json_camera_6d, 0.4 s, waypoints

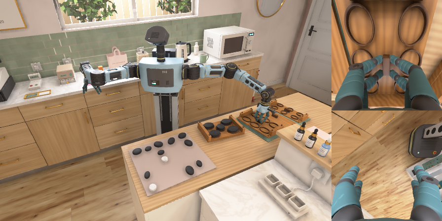R -612 -158 1647, 4 84 54, 99 5 -15, 112, tips 19 -66 131, 19 66 131, -19 66 131, -19 -66 131. L 689 70 1442, 4 84 54, -87 29 -40, 9, tips 19 12 131, 19 -14 131, -19 -14 131, -19 12 131. Base. Camera 916, -4 -84 -54
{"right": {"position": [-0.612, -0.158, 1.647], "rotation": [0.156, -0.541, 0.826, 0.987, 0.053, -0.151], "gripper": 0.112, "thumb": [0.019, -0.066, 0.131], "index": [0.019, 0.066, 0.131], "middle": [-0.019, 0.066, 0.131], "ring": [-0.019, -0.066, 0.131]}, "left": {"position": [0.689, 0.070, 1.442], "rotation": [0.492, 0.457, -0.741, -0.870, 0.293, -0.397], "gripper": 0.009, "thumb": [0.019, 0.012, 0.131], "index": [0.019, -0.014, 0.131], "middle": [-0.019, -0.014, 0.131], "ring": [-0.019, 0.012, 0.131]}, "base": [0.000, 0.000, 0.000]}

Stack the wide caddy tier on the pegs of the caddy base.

{"right": {"position": [-0.613, -0.158, 1.648], "rotation": [0.156, -0.541, 0.827, 0.987, 0.052, -0.152], "gripper": 0.112, "thumb": [0.019, -0.066, 0.131], "index": [0.019, 0.066, 0.131], "middle": [-0.019, 0.066, 0.131], "ring": [-0.019, -0.066, 0.131]}, "left": {"position": [0.679, 0.012, 1.411], "rotation": [0.649, 0.392, -0.652, -0.760, 0.374, -0.532], "gripper": 0.000, "thumb": [0.019, -0.009, 0.121], "index": [0.019, 0.016, 0.113], "middle": [-0.019, 0.016, 0.113], "ring": [-0.019, -0.016, 0.114]}, "base": [0.000, 0.000, 0.000]}
